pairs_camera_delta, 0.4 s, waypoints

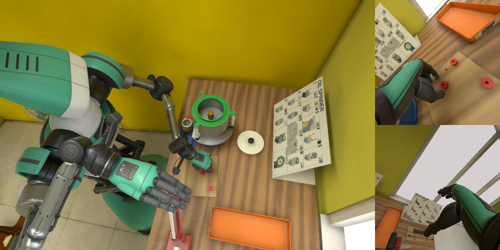R -47 152 563, 53 58 62, 76 1 -65, 96, tips 15 -12 123, 21 106 124, 4 106 125, -13 107 122, -28 104 102. L 73 212 1119, 8 49 87, -96 -20 20, 19, tips 15 -23 125, 15 -71 126, 6 -43 74, -10 -40 66, -21 -39 60. Base. Camera 1129, -8 -50 -86

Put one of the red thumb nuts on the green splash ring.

R: position x=+0 y=+0 z=+0 | L: position x=+3 y=+13 z=+23 rotation rx=-0.6 ry=+0.2 rz=-0.1 grip=+1 thumb thumb_x=+0 thumb_y=+1 thumb_z=+0 index index_x=+0 index_y=+0 index_z=+0 middle middle_x=+1 middle_y=+0 middle_z=+0 ring ring_x=+0 ring_y=-1 ring_z=+0 little little_x=+1 little_y=+0 little_z=+0 | base forward=+0 left=+0 turn_left=+0.0
